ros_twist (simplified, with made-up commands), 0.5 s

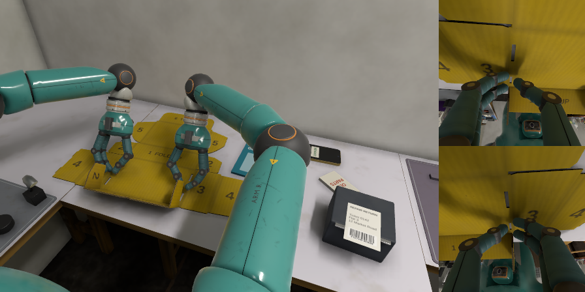R 520 -89 26, -54 4 -84, -7 -100 0, 7, tips 0 -15 145, 12 10 146, -12 9 145. L 533 117 26, -54 3 -84, -5 -100 1, 7, tips 0 11 145, 12 -13 146, -12 -14 145. Base. Camera 45 -250 537, 77 13 -62, 18 -98 2

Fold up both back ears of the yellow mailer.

right_twist: {linear: {x: 0.094, y: -0.044, z: 0.037}, angular: {x: 0.11, y: -0.53, z: -0.04}}
right_gripper: {position: 0.021}
right_thumb: {thumb_x: 0.000, thumb_y: -0.001, thumb_z: 0.000}
right_index: {index_x: 0.000, index_y: 0.003, index_z: 0.002}
right_middle: {middle_x: 0.000, middle_y: 0.006, middle_z: 0.001}
left_twist: {linear: {x: 0.098, y: 0.035, z: 0.037}, angular: {x: -0.17, y: -0.50, z: 0.03}}
left_gripper: {position: 0.020}
left_thumb: {thumb_x: 0.000, thumb_y: 0.005, thumb_z: 0.000}
left_index: {index_x: 0.000, index_y: 0.000, index_z: 0.000}
left_middle: {middle_x: 0.000, middle_y: -0.001, middle_z: 0.001}
cmd_vel: {linear: {x: 0.000, y: 0.000}, angular: {z: 0.000}}
